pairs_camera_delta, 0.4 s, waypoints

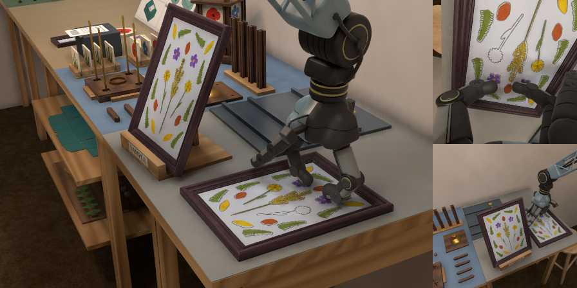R 174 77 1071, -1 87 49, -64 -38 67, 27, tips 0 -26 158, 30 121 160, 0 24 160, -30 124 157. Camera 560, -4 -90 -44

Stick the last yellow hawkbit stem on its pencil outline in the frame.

position x=+29 y=-1 z=+6 rotation rx=+0.1 ry=+0.0 rz=+0.1 grip=+1 thumb thumb_x=+0 thumb_y=+0 thumb_z=+0 index index_x=+0 index_y=+4 index_z=-4 middle middle_x=+0 middle_y=+0 middle_z=+0 ring ring_x=+0 ring_y=+0 ring_z=+0
